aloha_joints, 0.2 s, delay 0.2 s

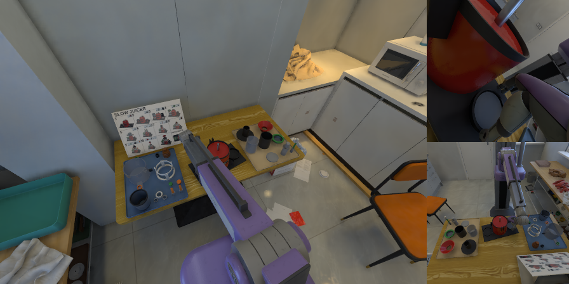R joints -5 71 201 -10 -107 150, 591 11 769, -7 13 -99, -85 -53 -1, 89, tips 15 -5 122, 24 99 121, 6 99 123, -9 31 78, -18 32 69. Torso joints 694. Base. Head -20 49. Camera 30 144 1672, 62 -23 -75, -35 -94 0
[-0.089, 1.237, 0.201, -0.178, -1.865, 2.623, 0.95, 0.015, -0.005, 0.122, 0.024, 0.099, 0.121, 0.006, 0.099, 0.123, -0.009, 0.031, 0.078, -0.018, 0.032, 0.069, 0.694, 0.000, 0.000, 0.000, -0.353, 0.852]

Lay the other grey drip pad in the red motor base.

[-0.059, 1.285, 0.138, -0.218, -1.894, 2.561, 0.98, 0.015, -0.006, 0.122, 0.024, 0.099, 0.121, 0.006, 0.101, 0.123, -0.008, 0.031, 0.077, -0.018, 0.033, 0.070, 0.694, 0.000, 0.000, 0.000, -0.353, 0.852]
